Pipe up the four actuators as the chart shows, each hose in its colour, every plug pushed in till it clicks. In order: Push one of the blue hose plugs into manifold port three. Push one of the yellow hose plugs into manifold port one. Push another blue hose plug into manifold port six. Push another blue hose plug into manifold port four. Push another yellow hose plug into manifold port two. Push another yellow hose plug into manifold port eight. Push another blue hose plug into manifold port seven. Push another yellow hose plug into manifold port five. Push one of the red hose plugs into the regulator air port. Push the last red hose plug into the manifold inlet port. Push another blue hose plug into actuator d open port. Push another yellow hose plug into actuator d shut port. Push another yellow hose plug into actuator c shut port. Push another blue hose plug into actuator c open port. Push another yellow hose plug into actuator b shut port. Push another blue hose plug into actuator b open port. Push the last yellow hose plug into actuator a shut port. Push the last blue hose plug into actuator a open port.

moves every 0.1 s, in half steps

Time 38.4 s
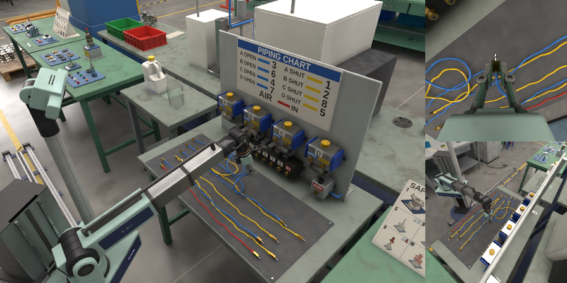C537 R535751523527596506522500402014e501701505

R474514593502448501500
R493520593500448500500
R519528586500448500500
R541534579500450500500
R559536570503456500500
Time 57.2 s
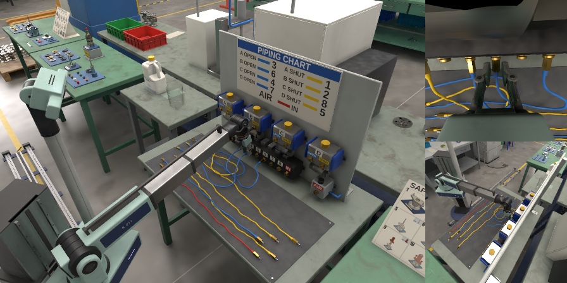C537 R537761574521596518564500423028e507710546

hold
hold
R498496499
R494480495
R487460487
R478436476500508500500
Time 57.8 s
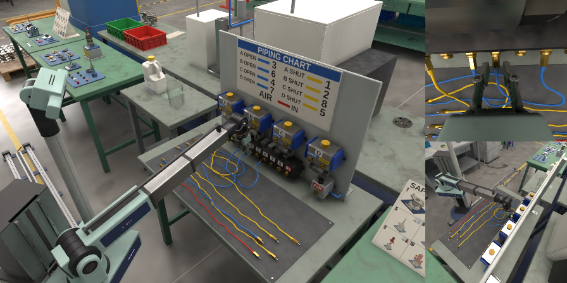C537 R535757573521596518564500423028e506708546

R474420460500516500500
R485424430500528500500
R503438400499536502500
R523460376499542502500
R535476365499546502500
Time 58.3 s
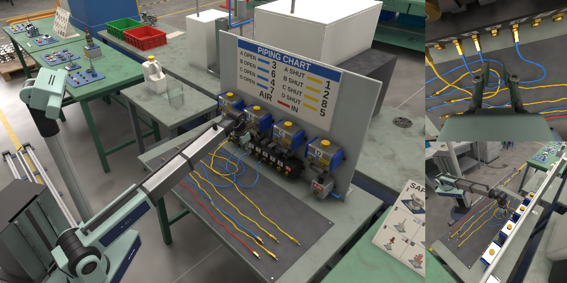C537 R535745556524596513547500412028e503696535

R543488361500546500500
R547494360500546500500
R550496359500546500500
R549498361500548500500
R549500361499548502500
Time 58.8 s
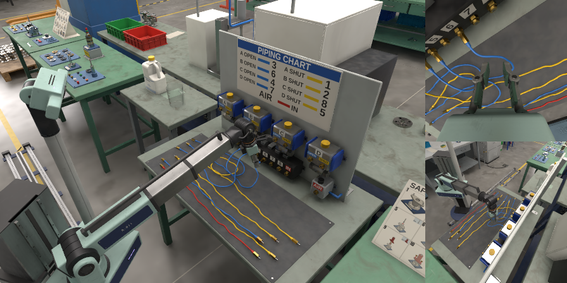C537 R544744529526596506517501402028e508695514

R549502361499548502500
R552504361497546500500
R552504361498546499500
R552504361498546499500
R550504359500546500500
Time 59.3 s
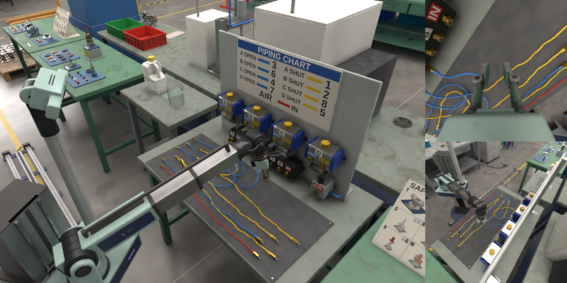C537 R554744502526596497486500401028e516696494

R549504361500546500500
R549504361500546500500
R549506361499548502500
R549506361499548502500
R550510362499548502500
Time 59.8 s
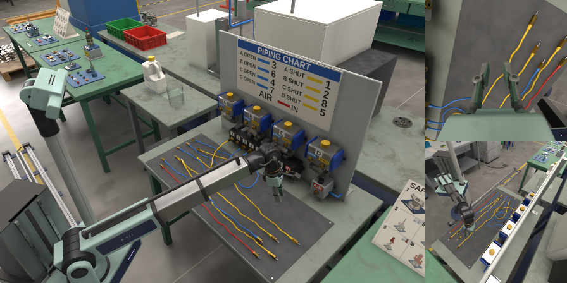C537 R563746475523597489456500410027e526696474

R550516362500546500500
R549528364500546500500
R547540370498546499500
R540554387498544499500
R532566409498538499500
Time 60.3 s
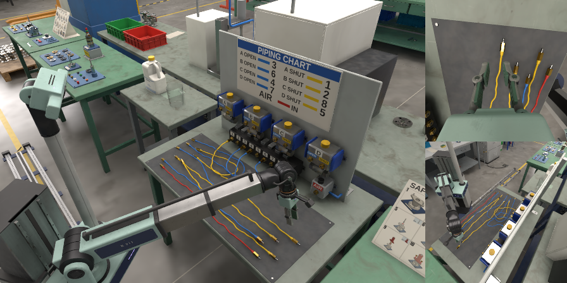C537 R572752450519597482431500428028e537701455

R522568440500528500500
R511560465500518500500
R506542484
hold
R500508497500502500500
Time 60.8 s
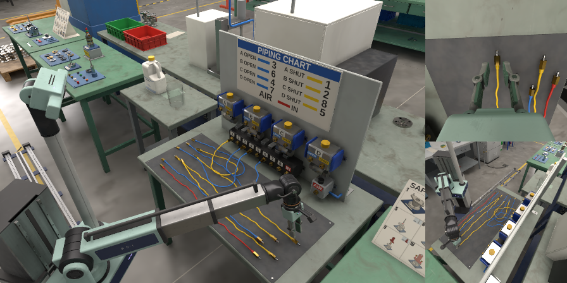C537 R574762444517597481423500436028e540710449

hold
hold
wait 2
R500516500
R501532498
R501550496
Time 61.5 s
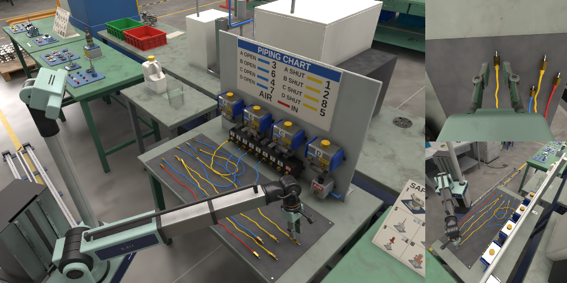C537 R574763443517597481423500436028e540712449

R501556496
R500550497
R500540497
R498526499
hold
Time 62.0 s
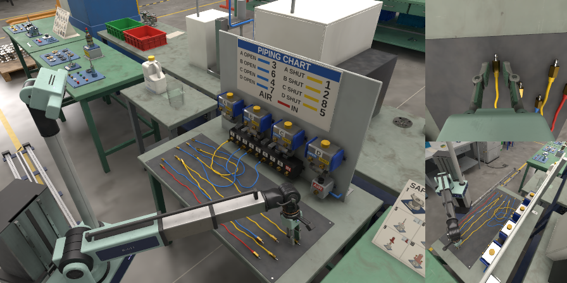C537 R574773443517597480423500436028e540720449

hold
R500502500500502500490
R500502500500502500472
hold
R502502501500500500500
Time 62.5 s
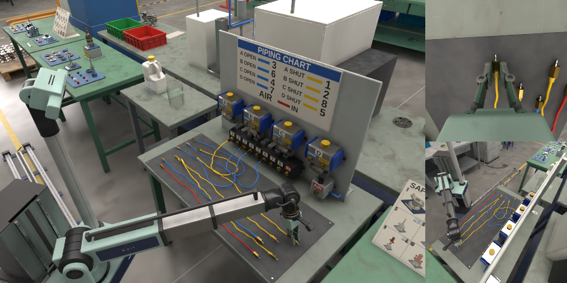C537 R574773443516597480423500436015e540720449

hold
hold
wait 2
R499482504
R494462510500498500500
R481434529500488500500
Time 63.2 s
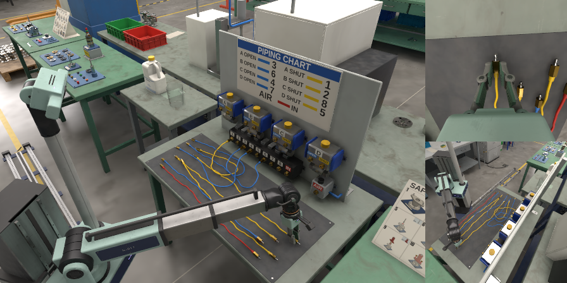C537 R574772443516597480423500436014e540719449

R469420550500478500500
R453420575500468500500
R440428596500464500500
R429442610500462500500
R424454619500460500500
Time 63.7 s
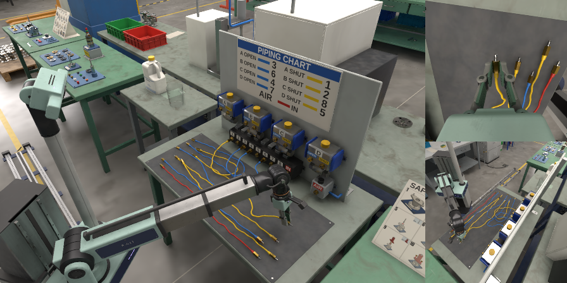C537 R565757457520597484437500423014e530706460

R423464623500460500500
R422472625500460500500
R420478626500460500500
R419484625500460500500
R419490625500460500500
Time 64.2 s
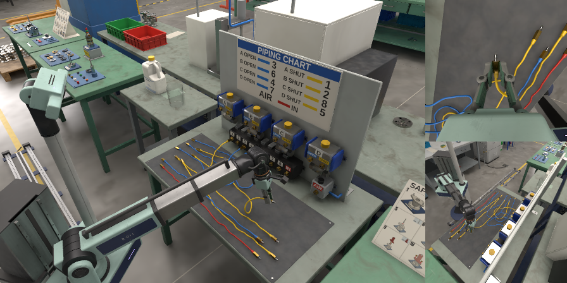C537 R550751482524596489460500408014e514702478

R419492628500460500500
R419494628502460501500
R419496628502460501500
R419498628502460501500
R419500628500460500500
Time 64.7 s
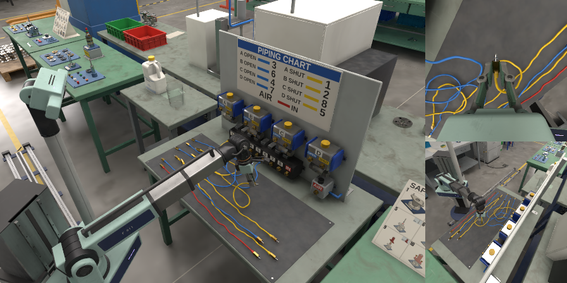C537 R534750506526596496486500401014e499701496

R420500629500458500500
R420502629500458500500
R422502630502460501500
R424502632502460501500
R426502631502460501500
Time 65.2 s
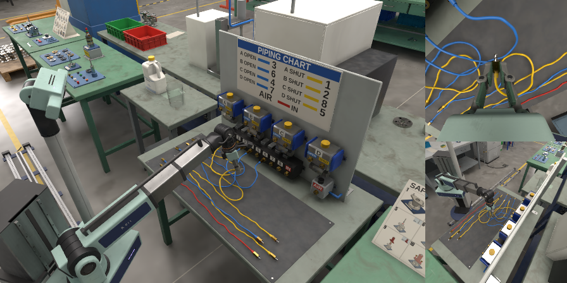C537 R519750532526596503513499401014e486701514

R428504633503460500500
R429506634501460498500
R434506635501460498500
R440510637500458500500
R451514639502458501500
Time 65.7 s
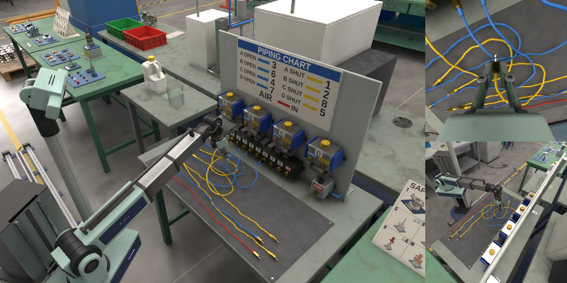C537 R506751558525596510540499408014e476702534

R479524637502458501500
R513532628502460501500
R544540610500466500500
R563540590500472500500
R563538568
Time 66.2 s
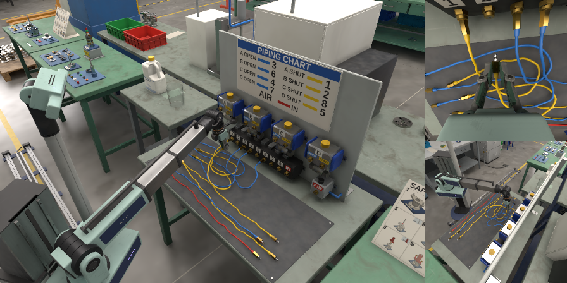C537 R508757582521596516562500421014e481706553

R553530549
R532518530
R517510514
hold
hold
